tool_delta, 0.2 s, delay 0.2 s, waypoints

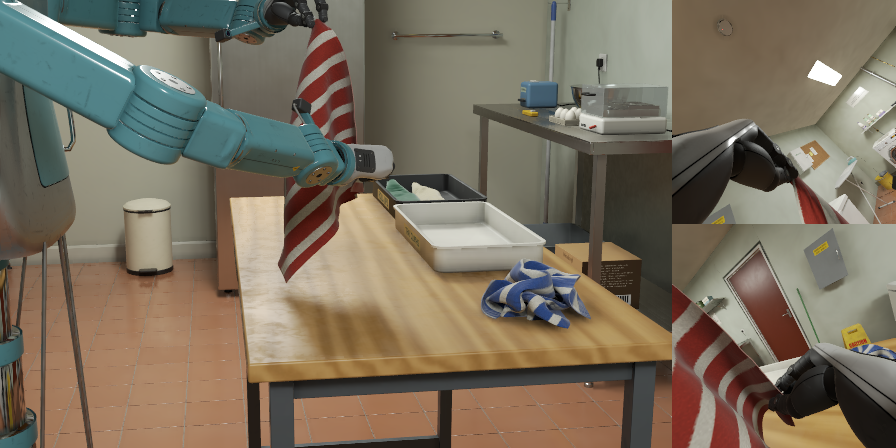R 38 238 1522, -12 34 93, 99 0 13, 0, tips 15 37 126, 22 51 126, 4 51 127. L -36 1 1566, 51 47 -72, -27 88 38, 0, tips 10 -45 123, 20 -42 123, 4 -54 127. Base. Camera 437, 0 21 98, 100 1 0

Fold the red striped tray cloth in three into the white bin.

Rt503532486i497480491m501488493 L500500500t509475488i499512494m501513493 B500500500
